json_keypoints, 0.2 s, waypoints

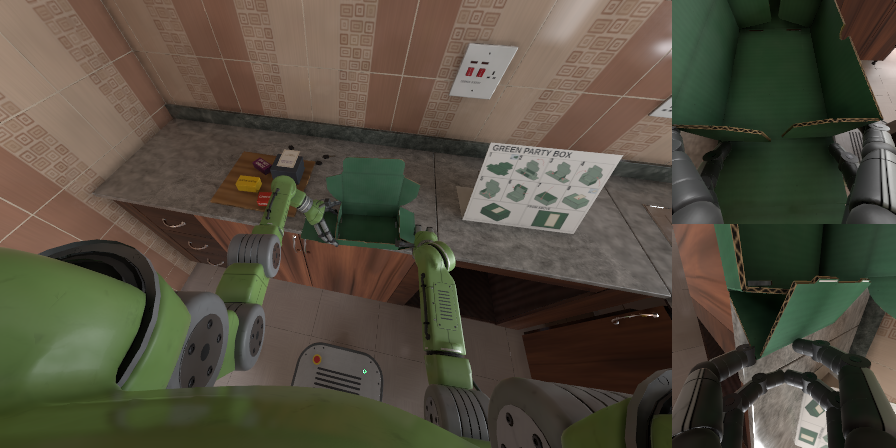R 554 -197 945, 68 -9 -73, 73 10 67, 24, tips 18 -23 144, 18 17 142, -18 6 138, -18 -6 138. L 568 109 908, 2 -72 -69, -100 -1 -1, 126, tips 19 84 141, 18 -105 126, -18 -70 146, -18 62 147. Base. Head 12 56. Camera 99 14 1638, 55 12 -83, 21 -98 0
{"right": {"points": [471.7, -186.2, 1032.4, 537.6, -199.7, 930.6, 569.5, -195.2, 960.0], "thumb": [18.4, -22.6, 143.7], "index": [18.4, 17.0, 142.2], "middle": [-18.4, 5.9, 138.2], "ring": [-18.4, -5.6, 138.2]}, "left": {"points": [565.6, 195.3, 990.5, 494.8, 107.6, 906.6, 640.9, 109.4, 908.6], "thumb": [19.5, 83.9, 141.3], "index": [18.4, -105.5, 125.9], "middle": [-18.4, -69.7, 145.6], "ring": [-18.4, 62.0, 146.7]}, "base": [0.0, 0.0, 0.000], "head": [0.211, 0.979]}

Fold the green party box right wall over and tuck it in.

{"right": {"points": [471.8, -178.7, 1037.1, 545.1, -189.0, 941.6, 564.9, -182.7, 960.2], "thumb": [18.4, -19.6, 143.7], "index": [18.4, 14.0, 142.2], "middle": [-18.4, 13.9, 143.2], "ring": [-18.4, -13.6, 143.2]}, "left": {"points": [564.3, 192.8, 981.5, 489.7, 107.4, 898.5, 635.8, 105.3, 898.0], "thumb": [20.5, 75.9, 144.3], "index": [18.4, -102.9, 127.5], "middle": [-18.4, -63.0, 147.8], "ring": [-18.4, 62.0, 147.7]}, "base": [0.0, 0.1, 0.001], "head": [0.208, 0.979]}
